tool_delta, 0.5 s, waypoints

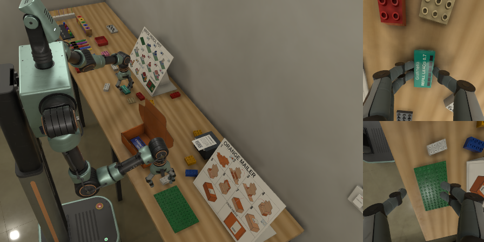R -12 1256 902, 7 100 2, 94 -7 33, 68, tips 0 -43 145, 12 42 147, -12 42 147. L -284 1380 1723, 0 100 0, -81 0 -58, 35, tips 0 26 145, 12 -26 146, -12 -26 147. Base. Camera 2158, 4 69 72, 100 -6 0

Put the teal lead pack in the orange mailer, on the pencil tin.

R500500500500500500501t500500500i500500500m500500500 L501501437500500500485t500489497i500508498m500508498 B500500500
